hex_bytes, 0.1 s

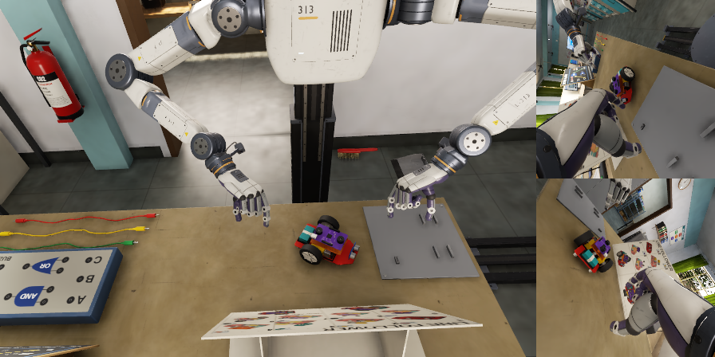R -86 666 534, 3 88 -48, 84 -28 -46, 50, tips 15 3 124, 15 91 125, 6 43 74, -10 40 66, -22 39 59. L 315 665 529, -5 88 -48, 98 -4 -17, 51, tips 15 -2 124, 15 -92 125, 6 -44 74, -10 -40 66, -21 -39 59. Base. Camera 771, -5 70 72, 100 7 0

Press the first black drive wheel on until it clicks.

done
